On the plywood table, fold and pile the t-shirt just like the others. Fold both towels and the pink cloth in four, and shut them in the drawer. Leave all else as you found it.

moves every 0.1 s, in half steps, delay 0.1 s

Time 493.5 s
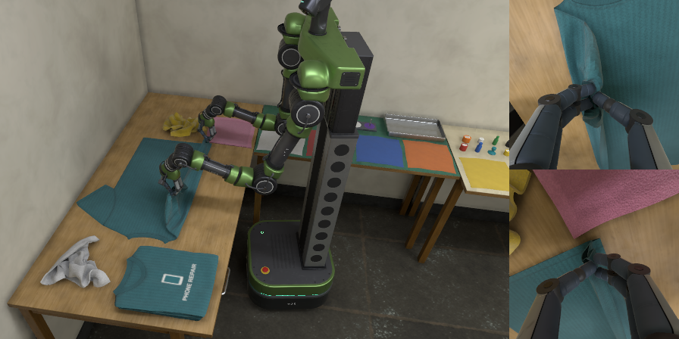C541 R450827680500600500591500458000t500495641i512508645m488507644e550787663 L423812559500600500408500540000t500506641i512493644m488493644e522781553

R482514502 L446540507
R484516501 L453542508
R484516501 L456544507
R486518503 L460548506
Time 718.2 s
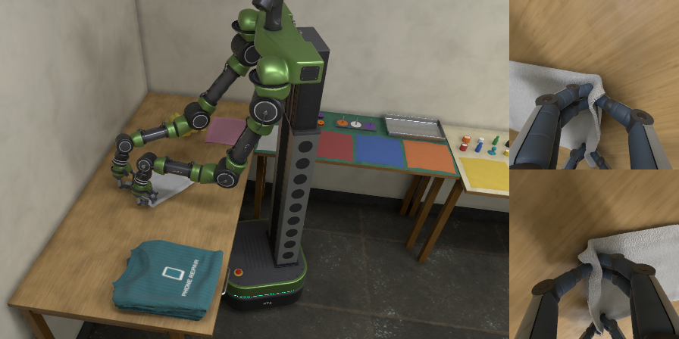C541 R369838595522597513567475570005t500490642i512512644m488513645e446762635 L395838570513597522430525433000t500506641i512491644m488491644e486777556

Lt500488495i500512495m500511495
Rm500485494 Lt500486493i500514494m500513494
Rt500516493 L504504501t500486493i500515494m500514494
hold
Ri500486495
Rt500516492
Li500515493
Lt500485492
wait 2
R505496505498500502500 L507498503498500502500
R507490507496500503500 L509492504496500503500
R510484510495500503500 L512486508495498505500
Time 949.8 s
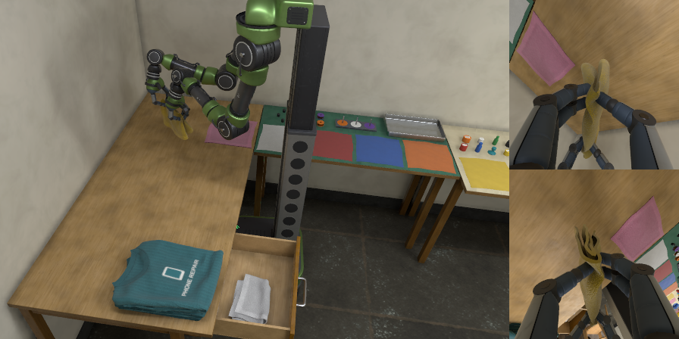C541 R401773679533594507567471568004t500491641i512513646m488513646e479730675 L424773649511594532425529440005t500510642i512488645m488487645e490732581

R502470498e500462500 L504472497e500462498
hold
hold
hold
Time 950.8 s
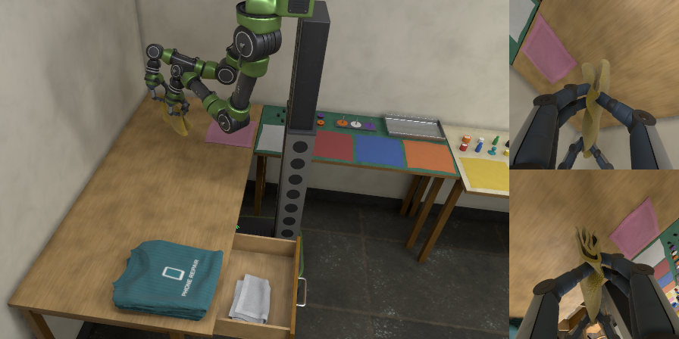C541 R401769678532594507566472569004t500491641i512513646m488513646e480725675 L425769649510594533426529439005t500510642i512488645m488487645e491728580

R517502474495484503500 L534502487507484496500
R520502469493482504500 L538504486507482496500
R522504467493480504500 L542504487509480496500
R523504465493478504500 L546506487509478496500m500515494
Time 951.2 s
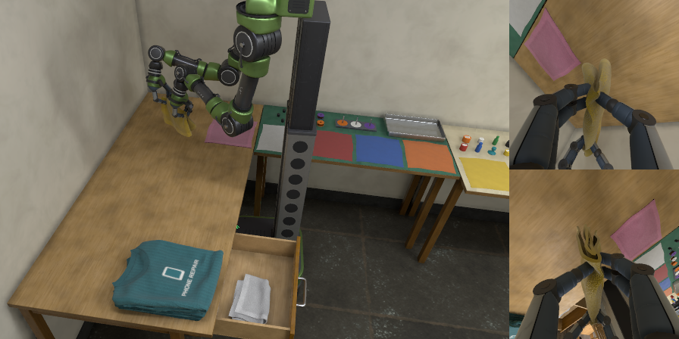C541 R404770674530595507560476576004t500491641i512513646m488513646e483727674 L430770648509592537433533434005t500510642i512488645m488487645e495730576

R527504460491476504500i500484493m500484493 L550506486509476496500
R528506458491474504500 L552506485509474496500
R530506455489474504500 L554506485511474496500
R531506453489472504500 L554508485511472496500
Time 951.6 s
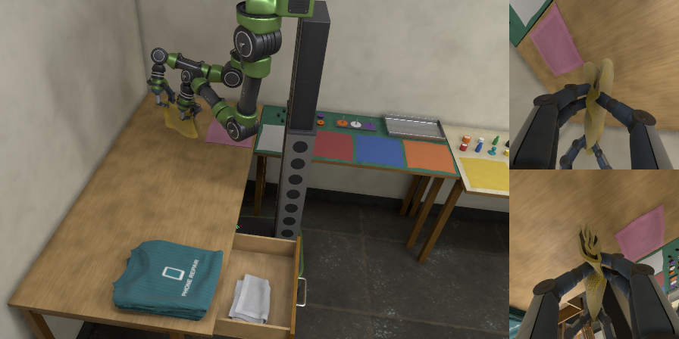C541 R408771667527596506550481585004t500491641i512513646m488512645e487728673 L438771646505590543444538427005t500510642i512488645m488487645e501731570

R533506450489472504500 L554508485513472493500
R535508450489472504500 L554508485513472493500
R537508450489470504500 L556508485513472493500
R537508450489470504500 L554508487511472496500
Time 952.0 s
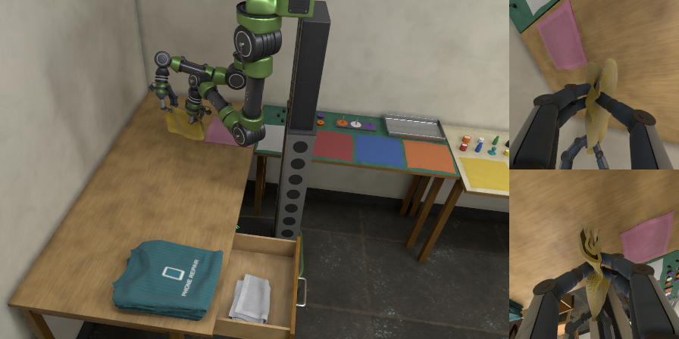C541 R413772659524597504536487592004t500491641i512513646m488512645e492729671 L447772644501587550457545422005t500510642i512489645m488487645e507732563

R539508449489470504500 L554508487511470496500
R537506450487472505500 L551508490511470496500
R539508451489472504500 L551508490513472493500
R537506452489474504500 L547506489511474494500
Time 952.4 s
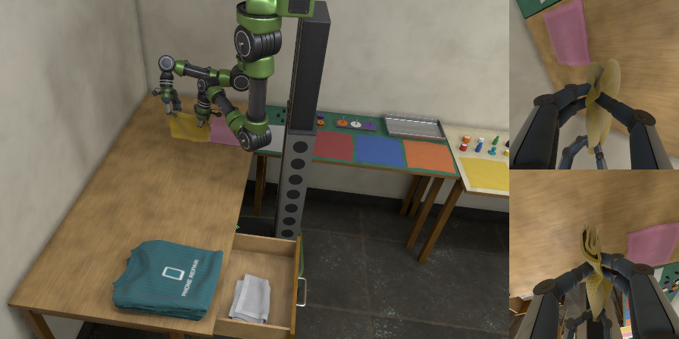C541 R418774652521598502522493597004t500491642i512513646m488512645e495730670 L454774642495584554469550419004t500509642i512489645m488487645e511732558

R538506454489474504500 L545506489511474494500
R534506456488476502500 L541506492511476496500
R532506459490476502500 L539506492509478496500
R531506463493478504500 L535506493509480496500
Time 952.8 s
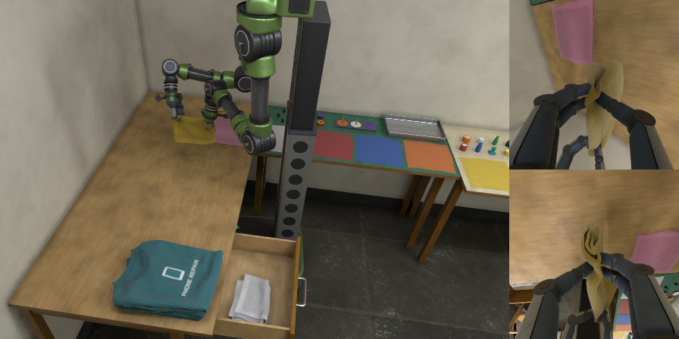C541 R424775645519598499509500600004t500491642i512512646m488512645e500731669 L460775641489580558482556419004t500509642i512489645m488487645e515732551

R530504465493482504500 L531504494507482496500
R525504471493484504500 L525504493507484496500
R522502475494486501500 L522504496505486497500
R515502485496490501500 L516502497
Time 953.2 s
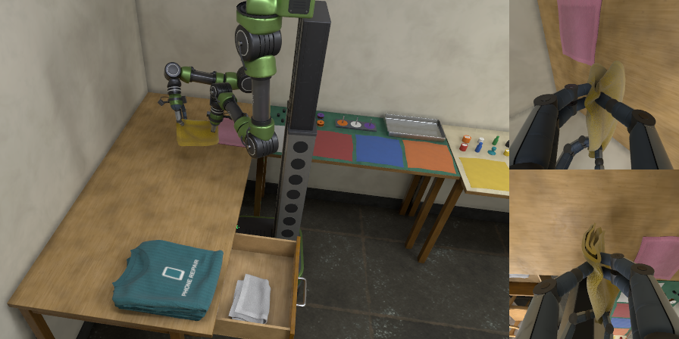C541 R428776639518598497497504600004t500491642i512512646m488512645e503731669 L465776640484578561492560421004t500509641i512489645m488487645e518731545

L510502498502494500500
hold
hold
hold
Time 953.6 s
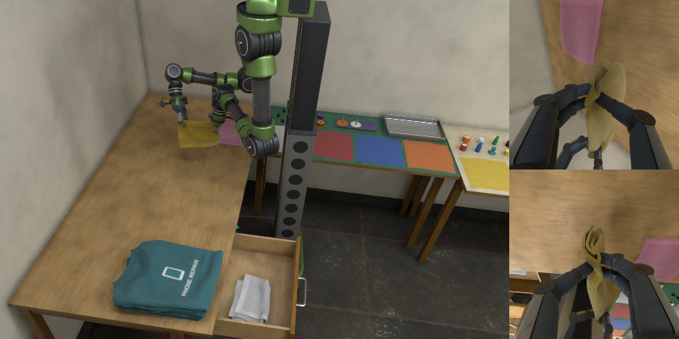C541 R429776638518598496495505600004t500491642i512512646m488512645e504732669 L466776639483578561494561421004t500509641i512489645m488487645e518730544

hold
hold
hold
L504498501
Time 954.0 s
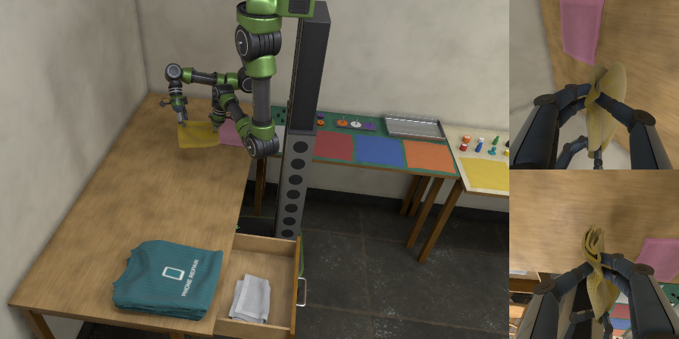C541 R429776638518598496495505600004t500491642i512512646m488512645e504732669 L466776639483578561494561421004t500509641i512489645m488487645e518730544

hold
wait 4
B501501504
B502503511
B503506519
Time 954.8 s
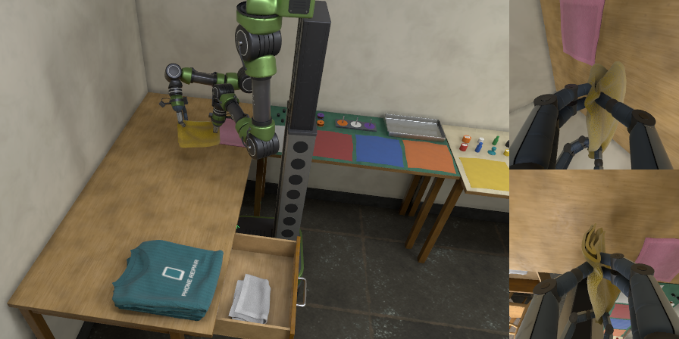C541 R429776637518598496494505600004t500491642i512512646m488512645e502732668 L466776639482578561495561421004t500509641i512489645m488487645e519730544

B504509526
B505511534
B507513542
B508515549
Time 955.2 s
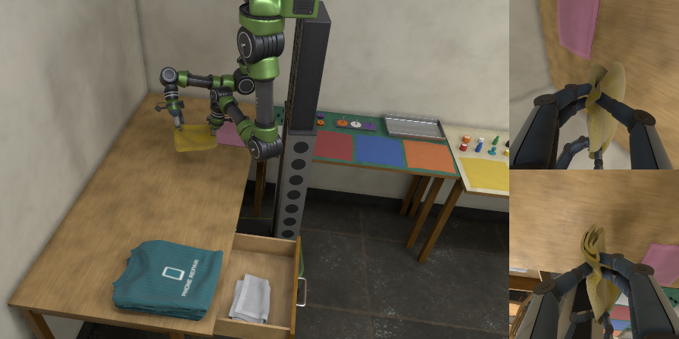C541 R425776625518598498486505599004t500491642i512512646m488512645e495732661 L462776630477578559502561421004t500509641i512489644m488487645e523730539

B508517555
B509519560
B510521566
B511523571
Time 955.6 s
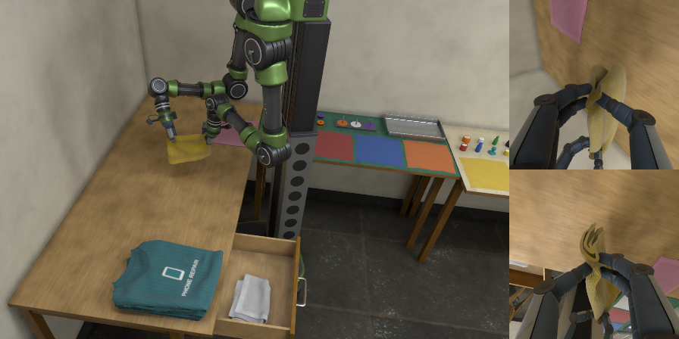C541 R421776599518598501470505595004t500491642i512512646m488512645e484732646 L457776611468578554515561422004t500509641i512489644m488487645e532730530

B511524576
B511525579
B511526582
B512527584
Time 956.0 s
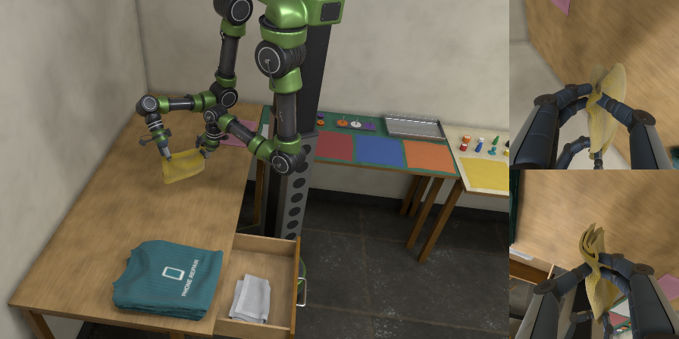C541 R423776565518598505449505586003t500492641i512512646m488512645e473732624 L455776584457578546532561427004t500509641i512489644m488487645e547730522

B513528586
B512528586
B512528586
B512527586
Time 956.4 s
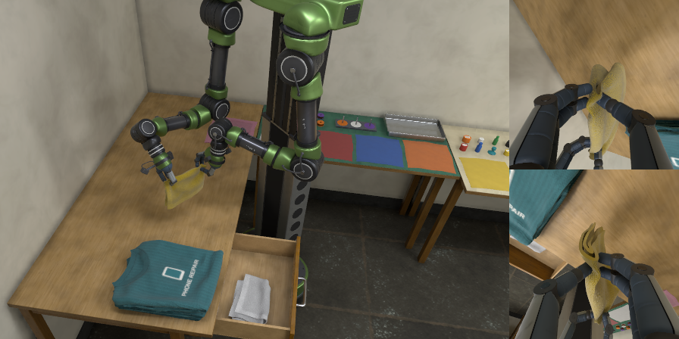C541 R432776532516598509432505573003t500492641i512512646m488512645e468732604 L459776557448578535547561436004t500509641i512489644m488487645e560730518

Rt500515493 B512527585
B512526582
B511525579
Rm500484493 B511524575
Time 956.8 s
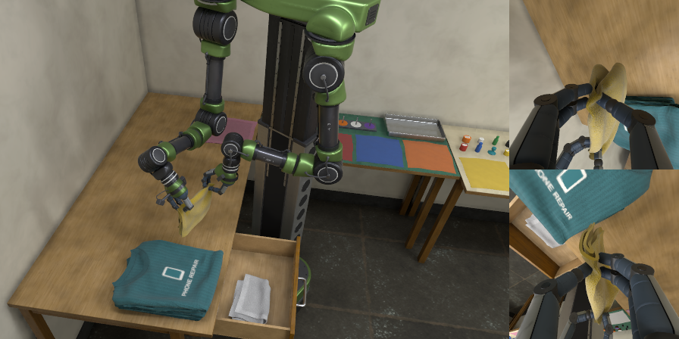C541 R453776495513598513414505551003t500492641i512512646m488512645e469732571 L472776527440577520563561451004t500509642i512489644m488487645e582730517

B510523571
B510521566
B509519561
B508517555
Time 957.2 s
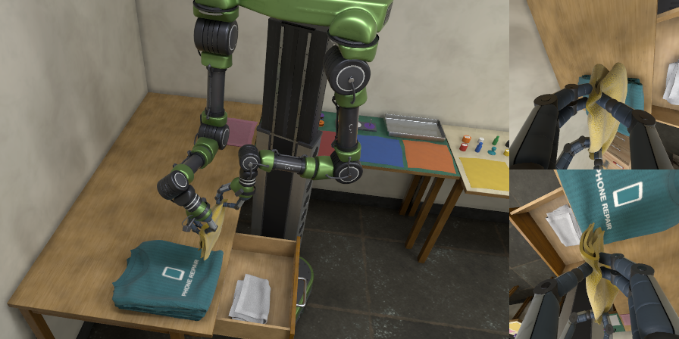C541 R475776472510598515406505533003t500492642i512512646m488512645e474732551 L487776507437577507571561465004t500509642i512489644m488488645e596730520

B507515548
B507513541
B506510534
B504508527
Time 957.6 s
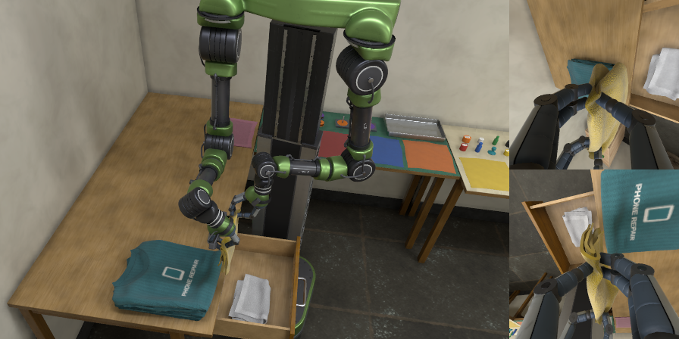C541 R491776460508598516402505520003t500492642i512512646m488512646e480732538 L499776496437577498575561475004t500509642i512489644m488488645e604730523

B503506519
Rt500515493 B502504511
hold
hold
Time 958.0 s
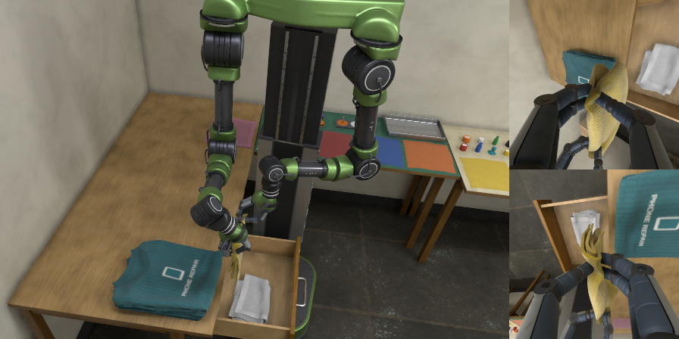C541 R498776455507598517401505515003t500492642i512513646m488512646e482732535 L504776492437577495576561479004t500509642i512489644m488488645e607730524

hold
L498500502
hold
hold
